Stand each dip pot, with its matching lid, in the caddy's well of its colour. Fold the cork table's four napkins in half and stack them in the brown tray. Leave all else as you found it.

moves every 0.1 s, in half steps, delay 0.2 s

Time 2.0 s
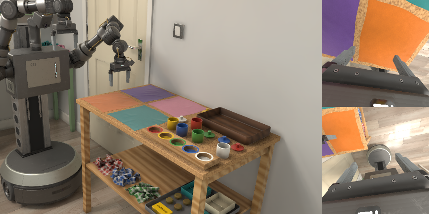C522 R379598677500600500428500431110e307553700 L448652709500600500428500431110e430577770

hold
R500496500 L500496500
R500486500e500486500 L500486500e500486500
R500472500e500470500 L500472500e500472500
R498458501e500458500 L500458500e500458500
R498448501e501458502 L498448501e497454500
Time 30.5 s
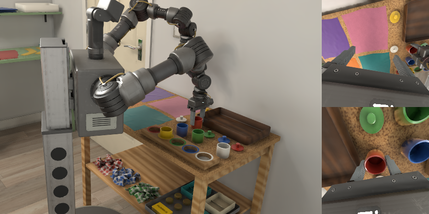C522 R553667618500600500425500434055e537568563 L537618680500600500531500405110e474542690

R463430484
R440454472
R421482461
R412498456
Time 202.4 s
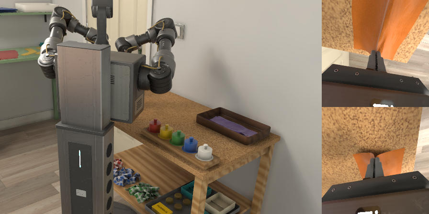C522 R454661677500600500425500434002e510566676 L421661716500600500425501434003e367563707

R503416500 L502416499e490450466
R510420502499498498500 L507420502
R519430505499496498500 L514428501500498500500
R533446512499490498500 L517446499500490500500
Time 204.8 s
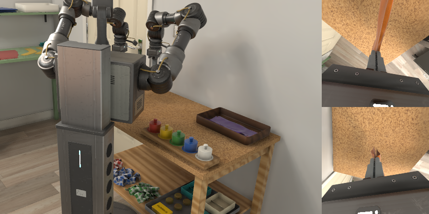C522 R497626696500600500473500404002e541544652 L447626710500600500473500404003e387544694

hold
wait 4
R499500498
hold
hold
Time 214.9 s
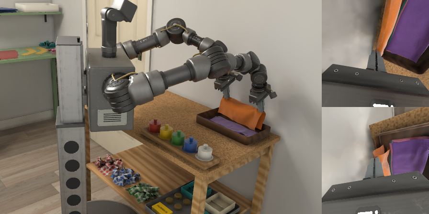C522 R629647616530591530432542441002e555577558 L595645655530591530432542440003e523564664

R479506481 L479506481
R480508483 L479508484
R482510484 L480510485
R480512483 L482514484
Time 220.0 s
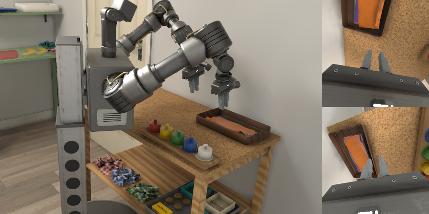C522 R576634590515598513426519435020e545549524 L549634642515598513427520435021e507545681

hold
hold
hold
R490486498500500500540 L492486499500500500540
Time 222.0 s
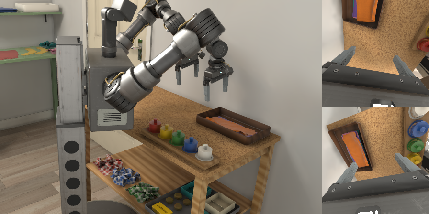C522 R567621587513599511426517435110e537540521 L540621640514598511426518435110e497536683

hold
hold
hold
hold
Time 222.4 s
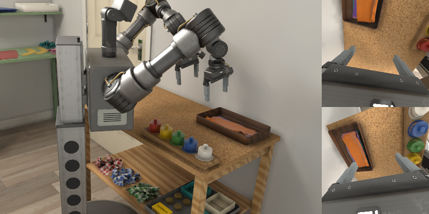C522 R566621587513599511426517435110e537540521 L540621640514598511426518435110e497536683

done
